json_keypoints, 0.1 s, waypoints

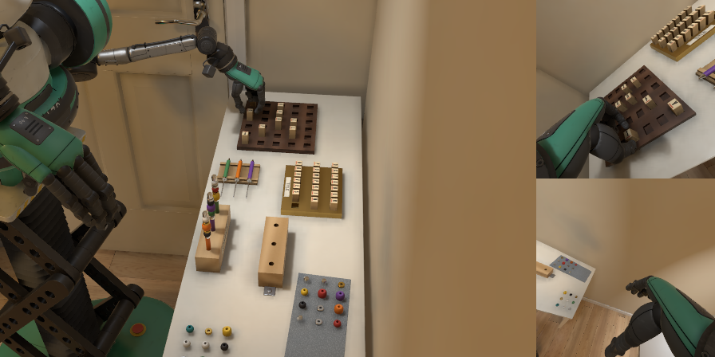R 367 -307 479, -1 0 -100, 100 0 -1, 96, tips 15 -12 123, 21 106 124, 4 106 125, -13 107 122, -28 104 102. L 309 522 43, 0 1 -100, -98 -22 0, 12, tips 15 -28 124, 15 -66 125, 6 -43 74, -10 -40 66, -21 -40 60. Base. Camera 795 -789 1036, -24 71 -66, 95 31 0
{"right": {"points": [368.4, -307.5, 598.9, 309.4, -307.4, 479.4, 425.4, -307.3, 478.5], "thumb": [15.0, -12.1, 123.1], "index": [21.1, 105.7, 124.2], "middle": [4.0, 106.3, 125.3], "ring": [-12.5, 106.7, 121.6], "little": [-28.1, 104.4, 102.2]}, "left": {"points": [308.9, 520.9, 162.9, 293.4, 518.0, 42.9, 324.2, 525.1, 42.9], "thumb": [15.0, -27.8, 124.2], "index": [15.0, -65.9, 125.1], "middle": [5.8, -43.1, 73.8], "ring": [-9.9, -40.4, 65.8], "little": [-21.1, -39.6, 59.5]}, "base": [0.0, 0.0, 0.000]}

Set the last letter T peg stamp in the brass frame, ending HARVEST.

{"right": {"points": [367.6, -307.7, 598.5, 309.5, -307.7, 478.5, 425.5, -307.7, 478.4], "thumb": [14.9, -12.0, 123.1]}, "left": {"points": [308.5, 521.2, 163.0, 294.0, 518.1, 42.9, 323.6, 525.3, 43.0], "thumb": [15.0, -30.3, 124.2], "index": [14.8, -63.8, 125.0], "middle": [5.7, -43.2, 74.1], "ring": [-9.9, -40.2, 64.9], "little": [-21.8, -39.7, 59.1]}, "base": [-0.1, 0.5, 0.000]}
